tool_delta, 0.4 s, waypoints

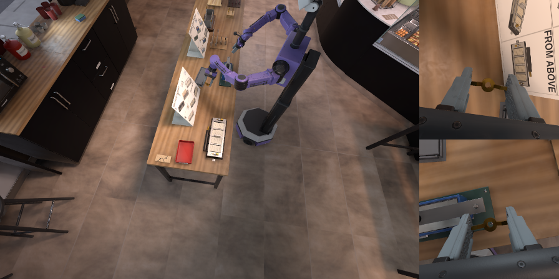R 283 1188 1521, -46 88 9, 18 -1 98, 49. L 27 1199 1092, -27 91 -32, -90 -13 41, 49. Base. Camera 1367, 4 91 42, 100 -4 0

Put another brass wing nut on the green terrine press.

R497474526504501494490 L397476443489495522490 B500500500
